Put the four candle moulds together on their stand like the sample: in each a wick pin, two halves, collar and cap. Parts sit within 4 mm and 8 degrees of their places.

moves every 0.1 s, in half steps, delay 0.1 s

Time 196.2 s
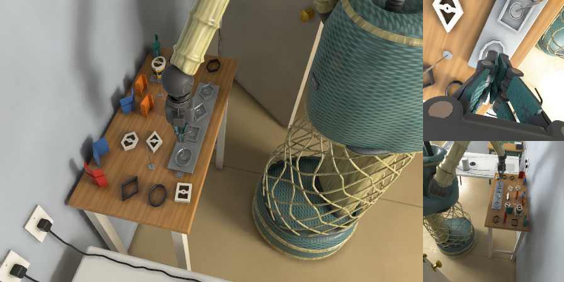C554 R481714410500600500600500498001e538565463

R500490500
R501490499
hold
hold
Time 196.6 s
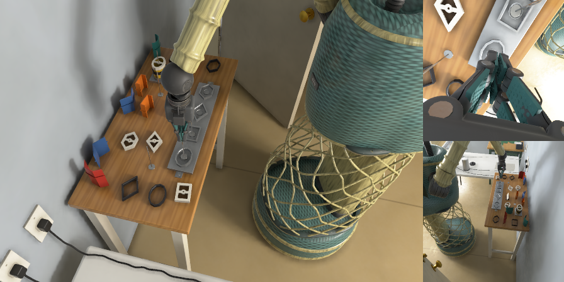C554 R481712410500600500600500498001e539564464

hold
R500502500
R500504500
R500506500
R499508501
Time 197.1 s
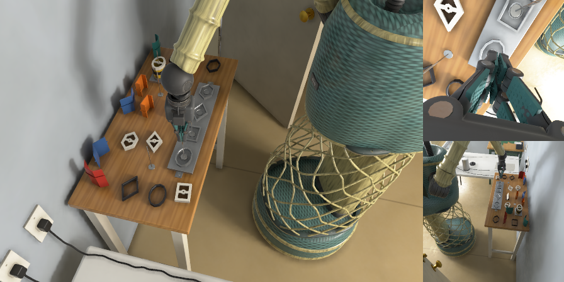C554 R481713410500600500600500498001e539564464

hold
R500504500
hold
hold
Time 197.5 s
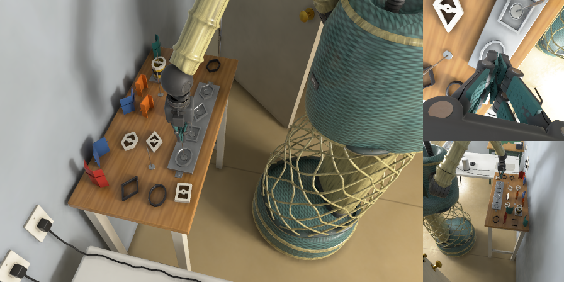C554 R481714410500600500600500498001e538565463

R500502500500500500510
R500502500500500500509
hold
hold
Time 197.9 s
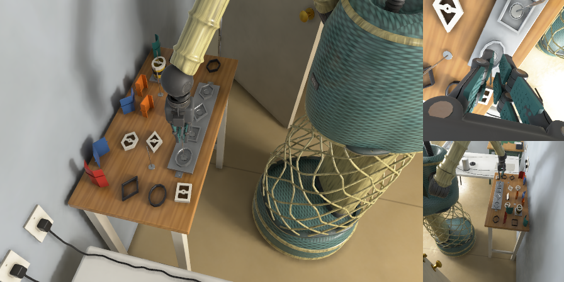C554 R481714410500600500600500498015e538565463

hold
hold
R500484500
R500468500
R500456500
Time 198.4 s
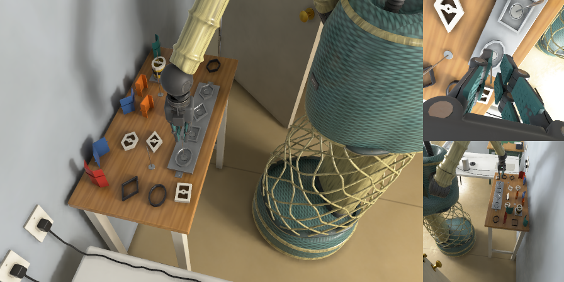C554 R481712410500600500600500498015e539565463

R499454499500498500500e514480523
R480468494500490500500
R459488490500480500515
R431504482500464500500
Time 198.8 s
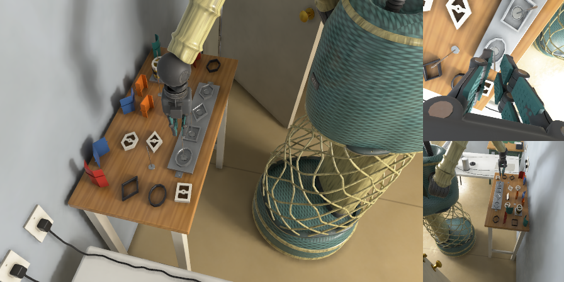C554 R478704409500600500600500503015e541561467

R410510474500452500500e422554521
R404510472500450500500e418562523
R412510474500454500500
R436508482499466501500
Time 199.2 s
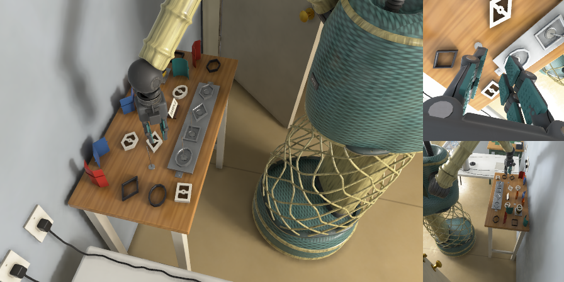C554 R460706404501600500593499536030e526571471

R462504487499480501500
R483500494499490501500
R496500499
hold
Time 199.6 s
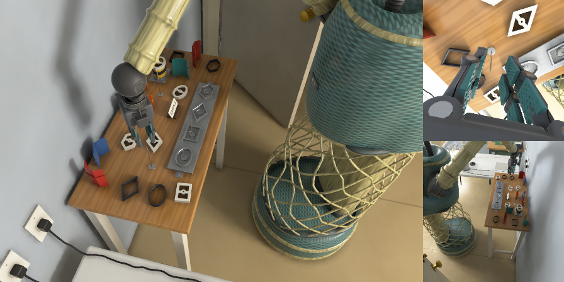C554 R452707402500600500588500548030e519579473

hold
hold
hold
R501516499
R500534497
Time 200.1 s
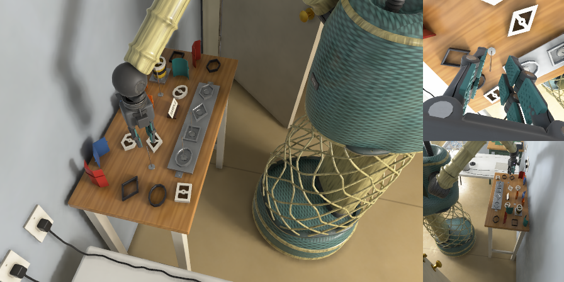C554 R452707402500600500588500548030e519578473

R499540496
R500534497501500501489
R501526499e490514493
R500518500500500500500e490512501
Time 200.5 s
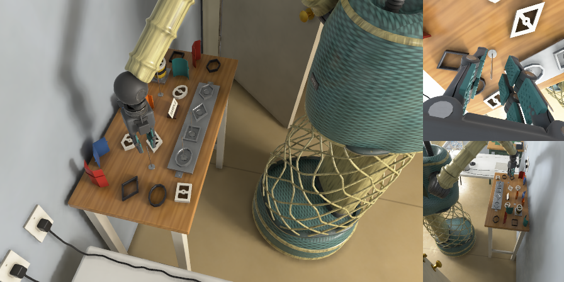C554 R452715402500600500588500548030e517582470

R499510501
hold
hold
R501498499500500500481
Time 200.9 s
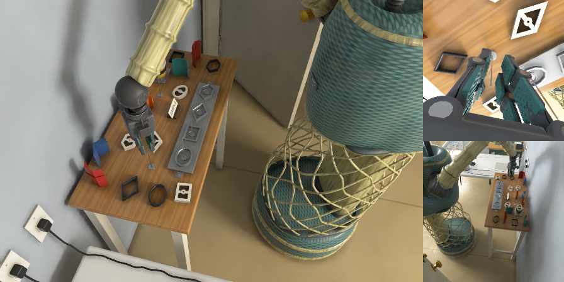C554 R452717402500600500588500548019e516583470

hold
hold
hold
hold
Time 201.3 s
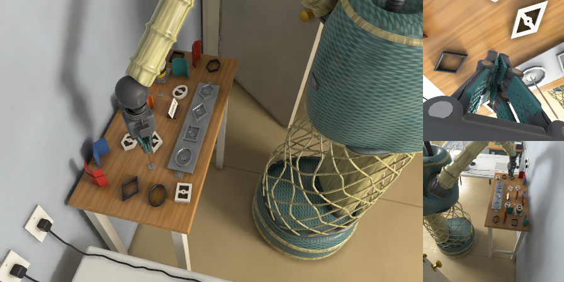C554 R452717402500600500588500548001e516583470

hold
R501488504
R507472510
R517460525
R528458545
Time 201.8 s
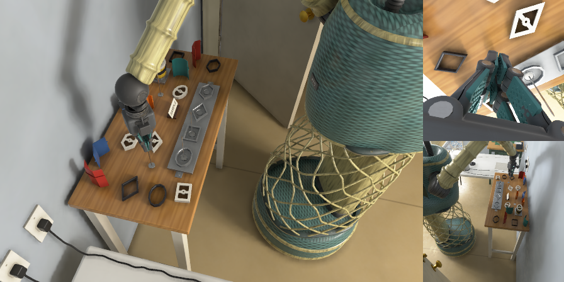C554 R453715403500600500588500548001e517581471

R544472569e528450554
R555488589e530450564
R562498599e532450566
R565498605e535452566
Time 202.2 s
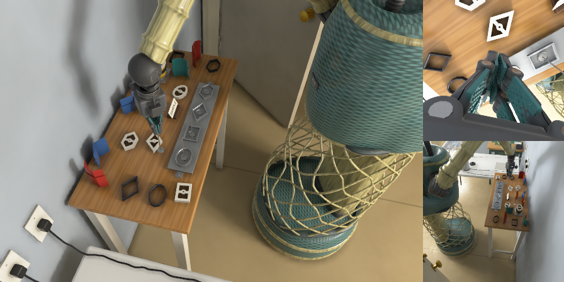C554 R461709416500600500588501548001e523571481

R568498608e538454566
R568498608e540458565
R566500606e541462564
R564500603e540466562
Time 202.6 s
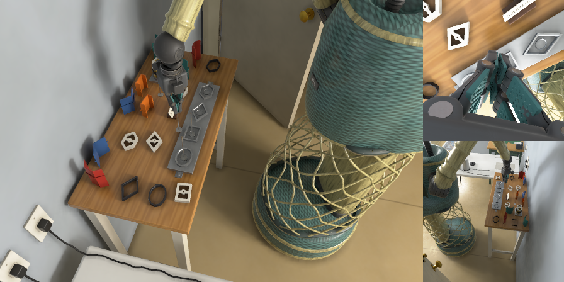C554 R476709439500600499588501548001e532561496

R557502591e537472554
R547502572e528478542
R531504551
R518504530
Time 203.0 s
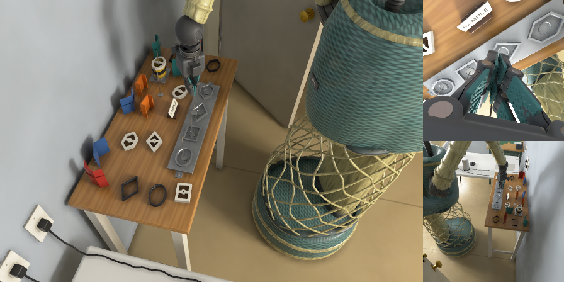C554 R488709458500600499587501548001e540554508

R507504513
R503500503
hold
hold
